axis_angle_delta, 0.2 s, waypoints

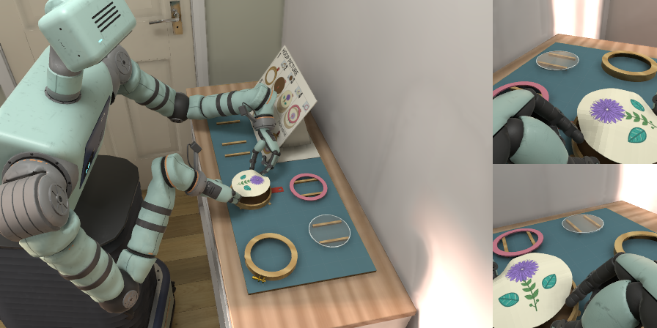R 454 55 52, 32 62 -72, 82 -55 -11, 10, tips 13 24 105, 13 55 105, 5 37 63. L 518 149 50, -45 -52 -72, -82 56 11, 10, tips 13 -23 104, 12 -55 106, 5 -37 63. Base. Camera 508 -733 884, -2 73 -68, 100 4 1

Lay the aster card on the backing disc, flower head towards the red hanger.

right position: 0.0 -0.2 0.0; rotation: -0.41 -0.08 -0.91 1.1; thumb: 0.0 0.0 0.0; index: 0.0 0.0 0.0; middle: 0.0 0.0 0.0
left position: 0.1 -0.2 0.0; rotation: 0.06 -0.25 -0.97 0.4; thumb: 0.0 0.0 0.0; index: 0.0 0.0 -0.1; middle: 0.0 0.0 0.0
base: 0.0 0.0 0.0
